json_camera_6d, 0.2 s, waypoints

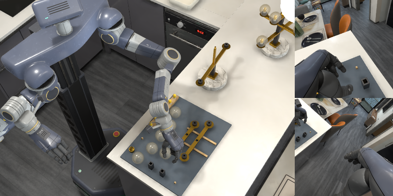R -338 193 1412, 8 59 80, 85 38 -37, 96, tips 15 -12 123, 21 106 124, 4 106 125, -13 107 122, -28 104 102. L 99 268 1665, -16 80 58, -80 -45 40, 19, tips 15 -23 125, 15 -70 125, 6 -43 74, -10 -40 66, -21 -39 59. Base. Camera 1614, -8 -59 -80
{"right": {"position": [-0.338, 0.193, 1.412], "rotation": [0.522, -0.709, 0.474, 0.849, 0.380, -0.367], "gripper": 0.096, "thumb": [0.015, -0.012, 0.123], "index": [0.021, 0.106, 0.124], "middle": [0.004, 0.106, 0.125], "ring": [-0.013, 0.107, 0.122], "little": [-0.028, 0.104, 0.102]}, "left": {"position": [0.099, 0.268, 1.665], "rotation": [-0.577, 0.403, -0.710, -0.801, -0.450, 0.396], "gripper": 0.019, "thumb": [0.015, -0.023, 0.125], "index": [0.015, -0.070, 0.125], "middle": [0.006, -0.043, 0.074], "ring": [-0.010, -0.040, 0.066], "little": [-0.021, -0.039, 0.059]}, "base": [0.000, 0.000, 0.000]}

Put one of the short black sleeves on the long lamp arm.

{"right": {"position": [-0.339, 0.193, 1.412], "rotation": [0.522, -0.710, 0.473, 0.849, 0.380, -0.366], "gripper": 0.096, "thumb": [0.015, -0.012, 0.123], "index": [0.021, 0.106, 0.124], "middle": [0.004, 0.106, 0.125], "ring": [-0.013, 0.107, 0.122], "little": [-0.028, 0.104, 0.102]}, "left": {"position": [0.090, 0.299, 1.666], "rotation": [-0.577, 0.401, -0.711, -0.801, -0.446, 0.399], "gripper": 0.019, "thumb": [0.015, -0.023, 0.125], "index": [0.015, -0.070, 0.125], "middle": [0.006, -0.043, 0.074], "ring": [-0.010, -0.040, 0.066], "little": [-0.022, -0.039, 0.059]}, "base": [0.000, 0.000, 0.000]}
